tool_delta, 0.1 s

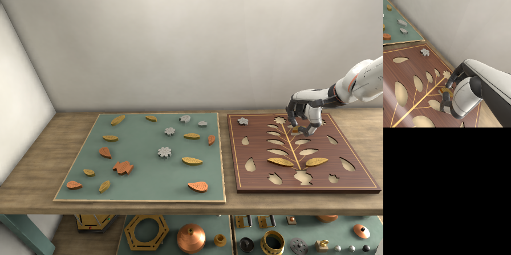R 355 567 646, -3 100 -1, -29 0 96, 4, tips 24 47 155, 26 82 157, 9 64 89, -15 61 80, -32 59 73. Base. Camera 605, -2 65 76, 100 4 0

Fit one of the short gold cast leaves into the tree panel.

R500500501500499500496t501512495i502490495m500500500r500500500l501500500 B500500500
